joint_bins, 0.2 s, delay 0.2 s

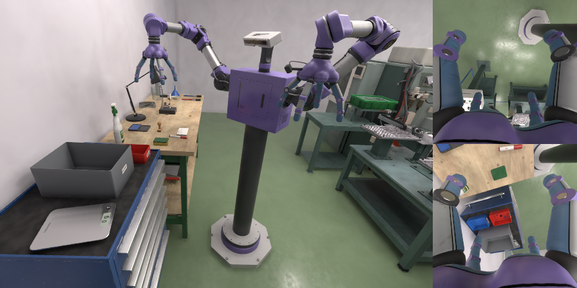R joints 13 134 107 -77 108 87, 413 -455 384, 3 3 -100, 34 94 4, 195, tips 0 -110 179, 109 0 179, 0 109 179, -109 0 179. L joints 24 145 123 -64 105 -105, 328 364 386, 0 0 -100, 0 -100 0, 195, tips 0 110 179, 110 0 179, 0 -110 179, -110 0 179. Camera 1136 573 610, -70 -55 -46, -64 77 5

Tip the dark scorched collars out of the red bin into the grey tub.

118 116 118 150 95 125 255 128 128 128 128 128 128 128 128 128 128 128 128 128 128 128 128 128 128 255 128 128 128 128 128 128 128 128 128 128 128 128
